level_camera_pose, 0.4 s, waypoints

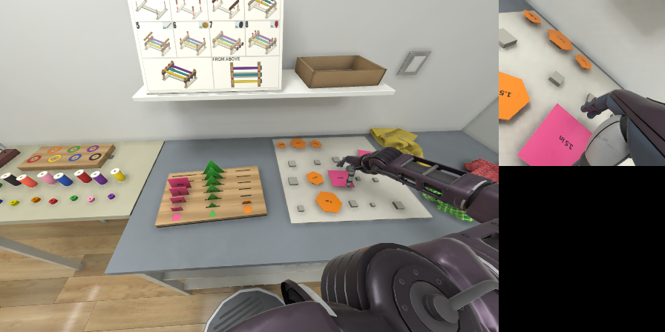R 375 506 427, 0 100 1, 6 -1 100, 81, tips 13 -11 103, 20 89 104, 5 89 105, -8 33 56, -18 33 50. Base. Head -28 47. Camera 556, 0 73 68, 100 0 0
R594627357500600501506499600081t500500500i500500500m500500500r500500500l500500500 B500500500 E500500

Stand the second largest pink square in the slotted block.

R594633358500600502505498600081r500501499l500500499
